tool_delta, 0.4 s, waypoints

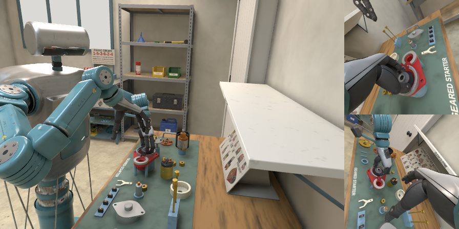R -133 290 699, 0 100 0, 81 0 59, 96, tips 15 -12 123, 21 106 124, 4 106 125. L -97 436 865, 0 100 -1, -51 1 86, 29, tips 16 -24 125, 21 -69 125, 4 -67 125. Base. Camera 1327, 1 30 96, 100 -4 0

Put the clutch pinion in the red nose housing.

L500500498500500500508t500505500i500494500m500493500 B500500500
